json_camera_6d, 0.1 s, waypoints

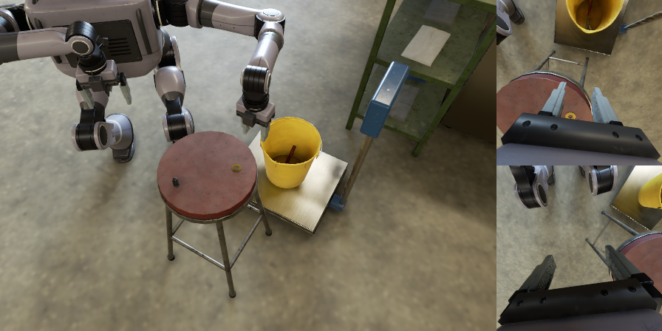R -393 -185 1044, 1 56 83, 99 -12 7, 94. L 21 -97 1070, 1 54 84, 87 40 -27, 49. Camera 1469, -1 -56 -83
{"right": {"position": [-0.393, -0.185, 1.044], "rotation": [-0.144, -0.819, 0.555, 0.989, -0.125, 0.074], "gripper": 0.094}, "left": {"position": [0.021, -0.097, 1.070], "rotation": [0.488, -0.740, 0.463, 0.873, 0.404, -0.273], "gripper": 0.049}}

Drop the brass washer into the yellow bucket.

{"right": {"position": [-0.393, -0.185, 1.044], "rotation": [-0.144, -0.820, 0.554, 0.989, -0.125, 0.074], "gripper": 0.094}, "left": {"position": [-0.029, -0.045, 1.023], "rotation": [0.488, -0.742, 0.459, 0.873, 0.404, -0.274], "gripper": 0.049}}
